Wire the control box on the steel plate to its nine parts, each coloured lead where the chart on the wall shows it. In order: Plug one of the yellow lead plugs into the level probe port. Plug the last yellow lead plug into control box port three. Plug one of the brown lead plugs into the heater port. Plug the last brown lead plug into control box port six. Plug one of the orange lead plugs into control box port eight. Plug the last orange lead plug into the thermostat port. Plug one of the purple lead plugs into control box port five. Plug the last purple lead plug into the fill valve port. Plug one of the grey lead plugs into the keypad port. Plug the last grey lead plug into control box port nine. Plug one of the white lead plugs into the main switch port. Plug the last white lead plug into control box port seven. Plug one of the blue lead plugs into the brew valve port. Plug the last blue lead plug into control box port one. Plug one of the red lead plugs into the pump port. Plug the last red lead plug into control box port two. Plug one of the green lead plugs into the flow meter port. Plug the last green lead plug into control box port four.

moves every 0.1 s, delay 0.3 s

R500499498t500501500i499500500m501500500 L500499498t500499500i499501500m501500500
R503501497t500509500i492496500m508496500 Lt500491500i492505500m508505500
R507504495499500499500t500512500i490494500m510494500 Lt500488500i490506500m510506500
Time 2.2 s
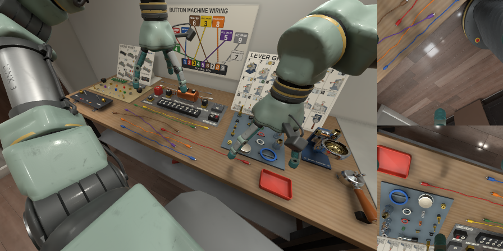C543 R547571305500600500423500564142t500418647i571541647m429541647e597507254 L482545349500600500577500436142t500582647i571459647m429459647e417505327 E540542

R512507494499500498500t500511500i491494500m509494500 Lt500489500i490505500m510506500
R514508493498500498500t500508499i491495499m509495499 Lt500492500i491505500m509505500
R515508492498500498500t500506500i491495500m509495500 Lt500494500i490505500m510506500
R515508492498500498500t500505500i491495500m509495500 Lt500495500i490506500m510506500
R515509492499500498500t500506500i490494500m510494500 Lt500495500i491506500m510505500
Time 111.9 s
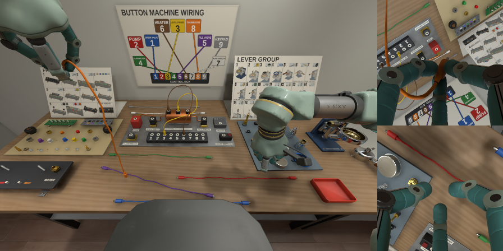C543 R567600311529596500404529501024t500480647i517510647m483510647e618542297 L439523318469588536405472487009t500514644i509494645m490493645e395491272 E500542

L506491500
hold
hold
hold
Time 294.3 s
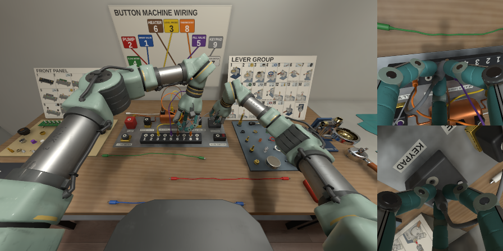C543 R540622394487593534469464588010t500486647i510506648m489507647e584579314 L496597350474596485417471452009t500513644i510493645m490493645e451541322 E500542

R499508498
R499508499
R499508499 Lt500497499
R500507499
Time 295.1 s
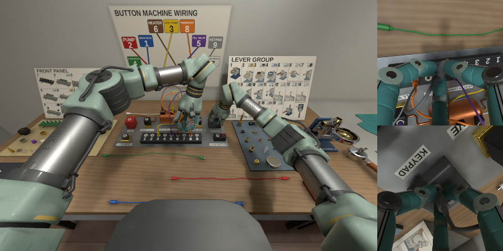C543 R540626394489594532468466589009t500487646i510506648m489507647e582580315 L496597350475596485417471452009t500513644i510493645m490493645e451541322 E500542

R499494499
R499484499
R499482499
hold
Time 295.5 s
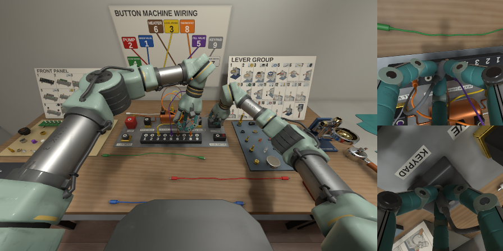C543 R540626394489594532468466589009t500488645i510506648m489508647e582580316 L496597351475596485417471452009t500513644i510493645m490493645e451541323 E500542

hold
hold
hold
hold
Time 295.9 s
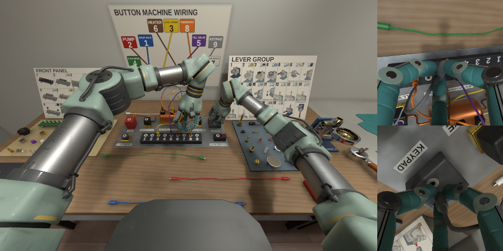C543 R540623394489594531468467589010t500487647i510506648m489507647e582578315 L496597350474596485417470453009t500513644i510493645m490493645e451541322 E500542

hold
R499498499
hold
hold
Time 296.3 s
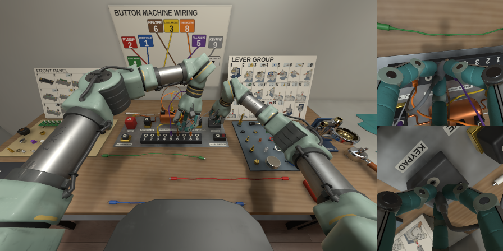C543 R540622394489594531468467589010t500487647i510506648m489507647e583578315 L496597350475596485417471452009t500513644i510493645m490493645e451541322 E500542

Li483504491
hold
hold
hold
Lm516503491
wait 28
R499500498498500499500
R499501498496500499500
R499503497494500498500 Lm516503492
R499503497494500498500 Lt500496498
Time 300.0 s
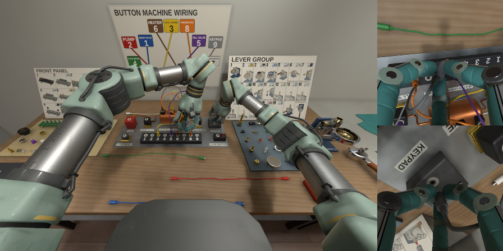C543 R540622394489594531468467589010t500487647i510506648m489507647e582578315 L496597350474596485417471452009t500513644i510493645m490493645e451541322 E500542

R499504497495500498500 Li484504491
R499504498
R499506499
R500507499 Lm517504491
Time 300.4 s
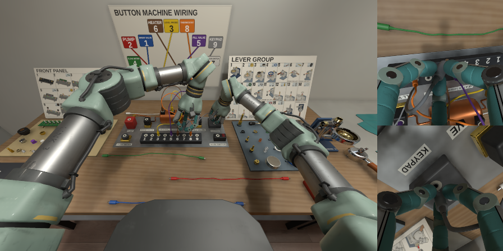C543 R540624393491596525468473591010t500487647i510506648m489507647e580576317 L496597350474596485417471452009t500513644i510493645m490493645e451541322 E500542

R500508499
R500508498
R500508499
R500508499
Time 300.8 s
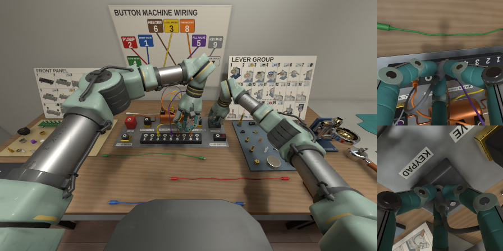C543 R540626393491597523468475591010t500486647i510506648m489507647e578576317 L496597350474596485417471452009t500513644i510493645m490493645e451541322 E500542

hold
hold
R500496500
R500485499
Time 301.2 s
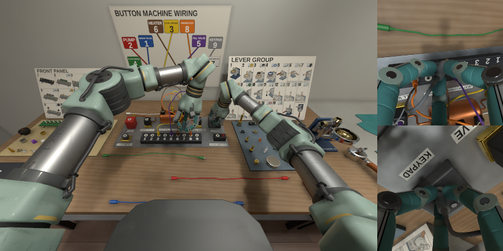C543 R540627394491597524468474591009t500488645i510506648m489508647e578577318 L496597351475596485417471452009t500513644i510493645m490493645e451541323 E500542

R500483499
hold
hold
R499496498
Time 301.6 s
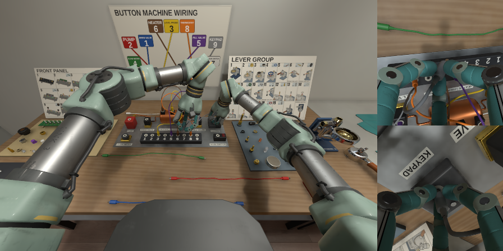C543 R540624393491597523468475591010t500486647i510506648m489507647e578575317 L496597350474596485417470453009t500513644i510493645m490493645e451541322 E500542

hold
hold
hold
R499499499499500499500
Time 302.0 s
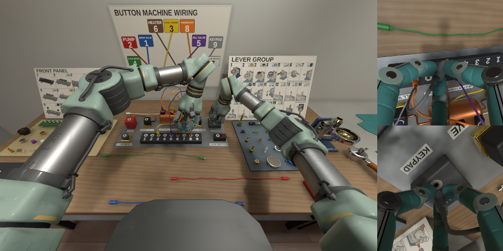C543 R540623393491597524468475591010t500486647i510506648m489507647e579574317 L496597350474596485417471452009t500513644i510493645m490493645e451541322 E500542

R500501499498500498500 Lm516503491
R500502500496500498500
R500503500496500498500
R499504500 Lm516503492
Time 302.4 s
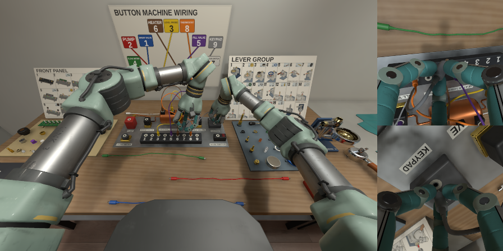C543 R540623393492597523467475591010t500486647i510506648m489507647e578574317 L496597350474596485417471452009t500513644i510493645m490493645e451541322 E500542

R499505499498500499500
R500506498
R500507498 Lm517504491
R499508498
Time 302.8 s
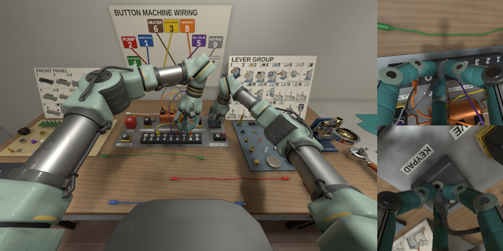C543 R540624394493598519467480592010t500486647i510506648m489507647e575573319 L496597350475596485417471452009t500513644i510493645m490492645e451541322 E500542

R499508498
R499509498
R499509499
R499509499
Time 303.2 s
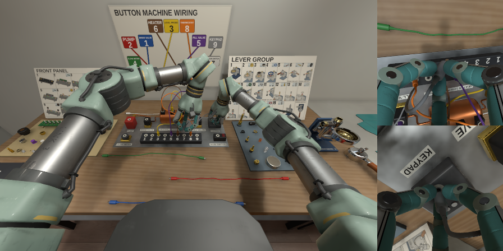C543 R540626394494598519467480592009t500487646i510506648m489507647e574574319 L496597350475596485417471452009t500513644i510493645m490493645e451541322 E500542

hold
hold
R499497499
R499487499
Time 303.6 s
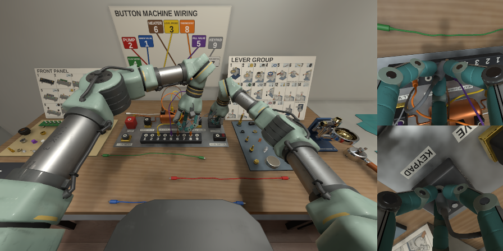C543 R540627395494598519467480592009t500488645i510506648m489508647e573574320 L496597351475596485417471452009t500513644i510493645m490493645e451541323 E500542

R499485499
R500486498
R500491497
hold
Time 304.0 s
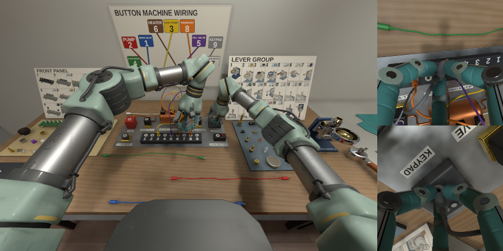C543 R540626394494598518467481592010t500487646i510506648m489507647e573573319 L496597350474596485417470453009t500513644i510493645m490493645e451541322 E500542

hold
hold
hold
hold
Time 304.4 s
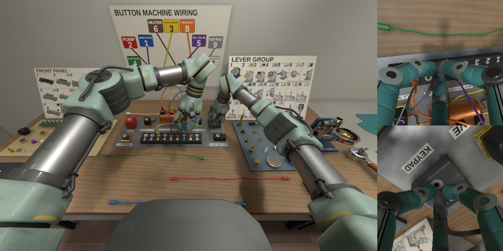C543 R540623394494598519467480592010t500487647i511506648m489507647e574572319 L496597350474596485417471452009t500513644i510493645m490493645e451541322 E500542

hold
hold
hold
hold
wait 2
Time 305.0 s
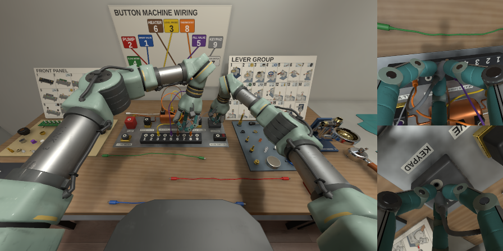C543 R540623394494598518467481592010t500487647i510506648m489507647e574572319 L496597350474596485417471452009t500513644i510493645m490493645e451541322 E500542

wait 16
Lt499497498
Lt499497498
Lt499497498
Lt499497499
Lt499497499
Lt499497499
hold
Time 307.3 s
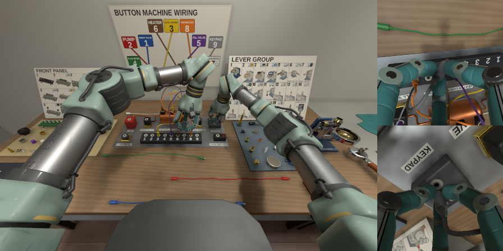C543 R540623394494598518467481592010t500487647i510506648m489507647e574572319 L496597350475596485417471452009t500513644i510493645m490493645e451541322 E500542

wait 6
R499499498501500500500
R499501498504501499500
R499503497507501498500
R499505497
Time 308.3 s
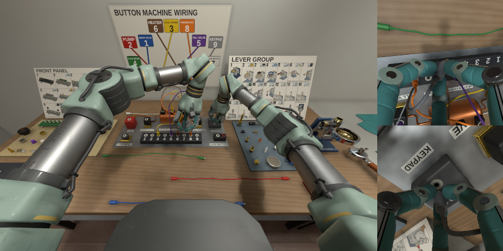C543 R540623394494598518467481592010t500487647i510506648m489507647e574572319 L496597350474596485417471452009t500513644i510493645m490493645e451541322 E500542

R499505498
R499507498
R499507499 Lt499497498
R499508499 Lt499497498
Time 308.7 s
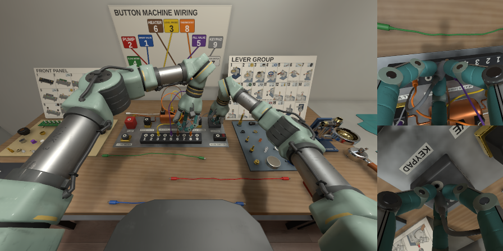C543 R540625394496597524467476591010t500486647i510506648m489507647e577574318 L496597350475596485417471452009t500513644i510493645m490493645e451541322 E500542

R499508499
R499509498 Lt499497499
R499510499500500500500 Lt499497499
Lt499497499
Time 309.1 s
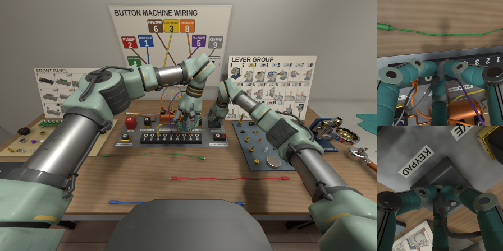C543 R540626394496597525467475591009t500488646i510506648m489507647e577576318 L496597350475596485417471452009t500513644i510493645m490493645e451541322 E500542

Lt499497499
Lt499497499
hold
Lt499497498
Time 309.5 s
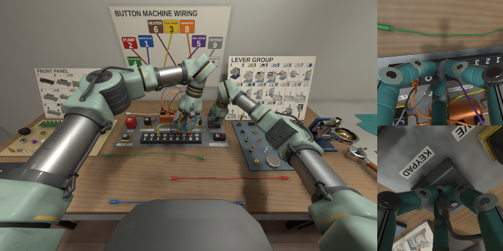C543 R540627394495597525468475591009t500489645i510507648m489508648e577576319 L496597351475596485417471452009t500513644i510493645m490493645e451541323 E500542

Lt499497498
R499502499 Lt499497498
R499491499 Lt499497499
R499485499 Lt499497499
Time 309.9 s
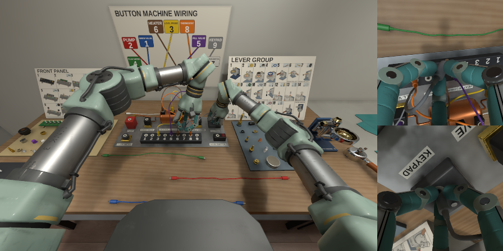C543 R540627394495597525468475591009t500489645i510506648m489508648e577576319 L496597351475596485417471452009t500513644i510493645m490493645e451542323 E500542

R499485499 Lt499497499
Lt499497499
Lt499497499
Lt499497498
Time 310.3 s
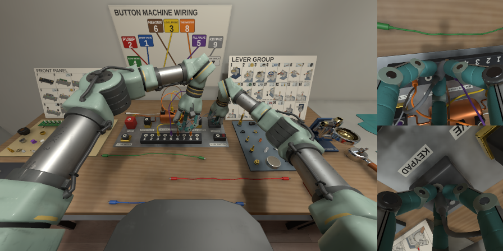C543 R540625394495597524467476591010t500487646i511506648m489507648e577575317 L496597350474596485417470453009t500513644i510493645m490493645e451541322 E500542

Lt499497498
Lt499497498
R499500499497500500500 Lt499497499
R499501499493500499500 Lt499497499
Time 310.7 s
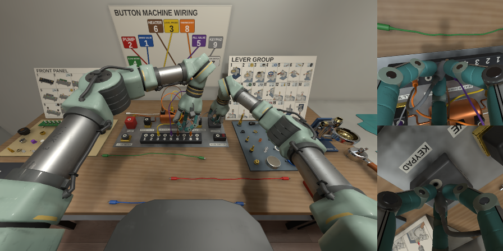C543 R540623394496597525468475591010t500487647i511506648m489507648e577574318 L496597350475596485417471452009t500513644i510493645m490493645e451541322 E500542

R499502500490500499500 Lt499497499
R498502500489500499500 Lt499497499
R498503499492500499500 Lt499497499
R499504498 Lt499497499
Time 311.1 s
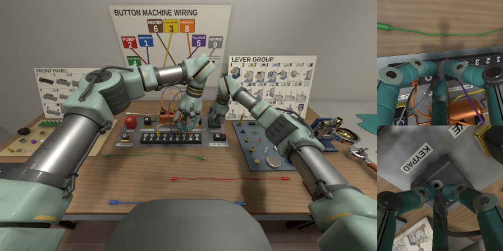C543 R540624394496598520467479592010t500487647i510506648m489507648e576573318 L496597350474596485417471452009t500513644i510493645m490493645e451541322 E500542

R500506498 Lt499497498
R500507498 Lt499497498
R500508498 Lt499497498
R500507498 Lt499497499
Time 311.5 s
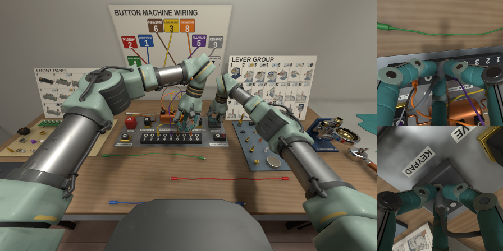C543 R540625394497599512467488594010t500487647i510506648m489507648e568569321 L496597350475596485417471452009t500513644i510493645m490493645e451541322 E500542

R500509498 Lt499497499
R500510498 Lt499497499
Lt499497499
Lt499497499
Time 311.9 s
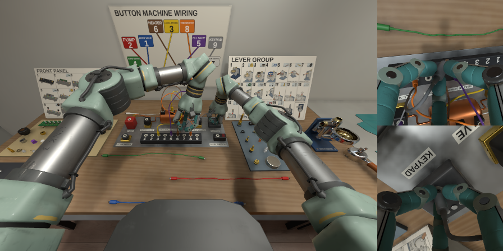C543 R540627394497599512467487594009t500487646i510506648m489507647e567570321 L496597350475596485417471452009t500513644i510493645m490493645e451541323 E500542

Lt499497498
Lt499497498
Lt499497498
Lt499497499
R499503499 Lt499497499
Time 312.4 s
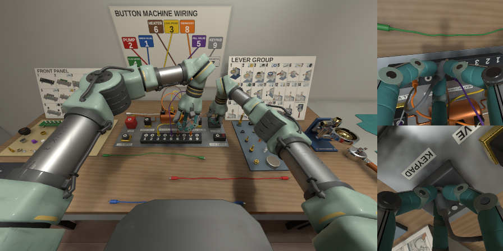C543 R540627395496599512467487594009t500488646i510506647m489507647e567570322 L496597351475596485417471452009t500513644i510493645m490493645e451541323 E500542

R499492499 Lt499497499
R499486499 Lt499497499
R499485498 Lt499497499
Lt499497499
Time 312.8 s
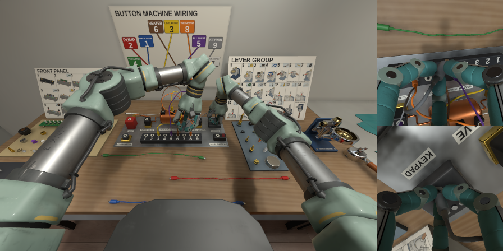C543 R540627395496599512467488594009t500488646i510506647m489507647e566570322 L496597351475596485417471452009t500513644i510493645m490493645e451542323 E500542

R500494496 Lt499497498
Lt499497498
Lt499497498
R500499498 Lt499497499
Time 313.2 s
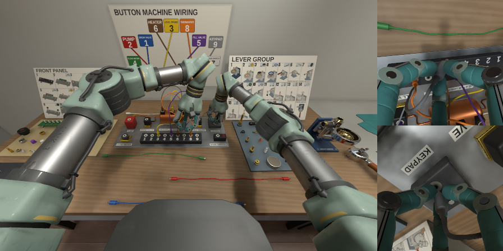C543 R539624394497599512467488594010t500486647i510506648m489507647e567568321 L496597350475596485417471453009t500513644i510493645m490493645e451541322 E500542

R500501497 Lt499497499
R501503496500499500500 Lt499497499
R501505496 Lt499497499
R501506497 Lt499497499
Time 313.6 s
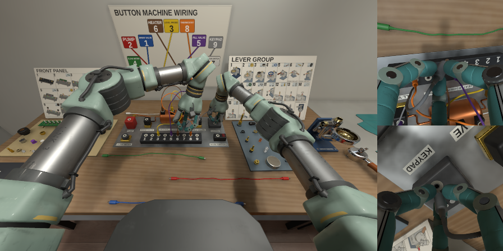C543 R540623394497599512467488594010t500486647i510506648m489507647e568568321 L496597350475596485417471452009t500513644i510493645m490493645e451541322 E500542

R500507497 Lt499497498
R500507498 Lt499497498
R499507498 Lt499497498
R499508498 Lt499497499
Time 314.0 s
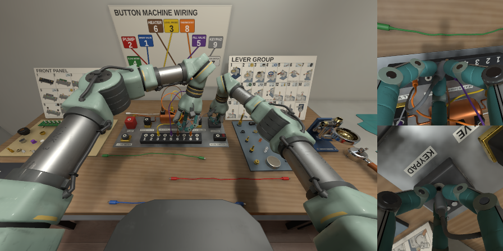C543 R540625393497599512466488593010t500486647i510506648m489507647e568569321 L496597350474596485417471452009t500513644i510493645m490493645e451541322 E500542

R499509498 Lt499497499
R499510499 Lt499497499
Lt499497499
Lt499497499
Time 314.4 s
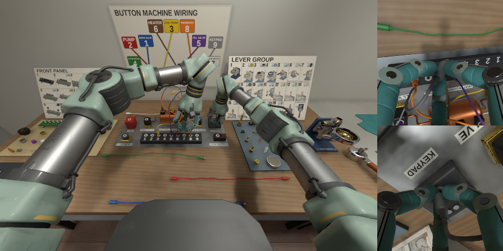C543 R540627394497599512466488593009t500487646i510506648m489507647e568570321 L496597350475596485417471452009t500513644i510493645m490493645e451541322 E500542

Lt499497499
Lt499497498
Lt499497498
Lt499497498
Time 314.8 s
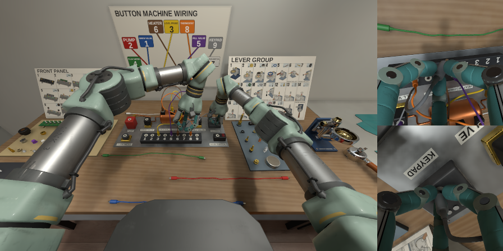C543 R540627394496599512466488593009t500487646i510506647m489507647e567570322 L496597351475596485417471452009t500513644i510493645m490493645e451542323 E500542

R500503498i498499499 Lt499497499
R500492499 Lt499497499
R500486499 Lt499497499
R499485499 Lt499497499
